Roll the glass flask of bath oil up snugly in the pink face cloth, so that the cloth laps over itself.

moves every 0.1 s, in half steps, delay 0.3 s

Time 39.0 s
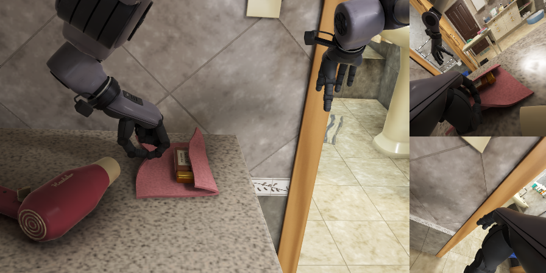C527 R574602512500600500513500599096t515488623i526605624m505606625r484606622l460602603e602521418 L480625464514599503403514480000t516457607i522446610m505455562r488457556l472460551e475534402

hold
Lt501496498
Lt501499499i500503498m500500502r500500501l500500501
Lt500508500i501495499m500501506r500501505l500501504
Lt500516501i501488500m500502508r500502508l500501504
Lt499518503i501486501m500500506r500501507l501502506
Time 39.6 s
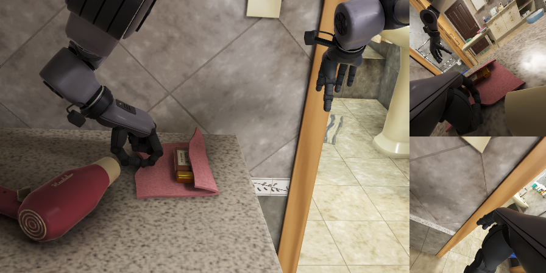C527 R574602512500600500513500599096t515488623i526605624m505606625r484606622l460602603e602520418 L478627463514599503403514480000t516457607i522446610m505455563r488457556l472460551e475533404

Lt500512502m500500506r500501505l500501506
Lt500505500r500501503l500501504
hold
Lt500500499
hold
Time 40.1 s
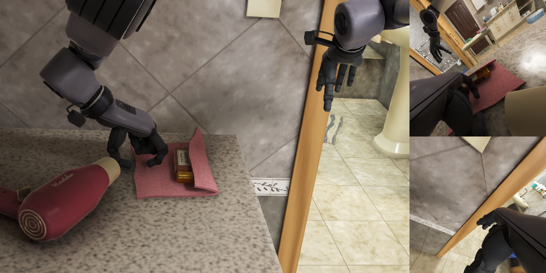C527 R574602512500600500513500599096t515488623i526605624m505606625r484606622l460602603e602520418 L478627463513599503403514480017t515476609i523431610m505457573r489460565l473462559e475533404

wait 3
L499488501497500506500
L499470501497500514500
L499458499498500518500
L500458497498500518500
L500470500497500511500
hold
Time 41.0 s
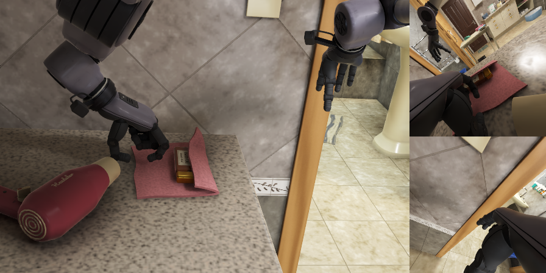C527 R574602512500600500513500599096t515488623i526605624m505606625r484606622l460602603e603520418 L478623464507600502402507480017t516476608i523431610m505457574r489460566l473462559e474534399

L499498499499500501500
hold
hold
L526496511i500501500
L551494521t500496500i500505500
